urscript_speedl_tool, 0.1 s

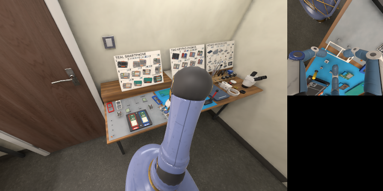R 198 610 441, 0 100 0, -42 0 91, 46, tips 0 -31 133, 27 15 133, -27 16 133. Base. Camera 648, 0 69 72, 100 0 0

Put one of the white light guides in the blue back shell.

speedl(in_tool([0.000, 0.000, 0.000, 0.00, 0.00, 0.00]), a=5)
rq_move(168)
set_thumb([0.000, 0.000, 0.000])
set_index([0.000, 0.000, 0.000])
set_middle([0.000, 0.000, 0.000])
set_base([0.000, 0.000, 0.00])
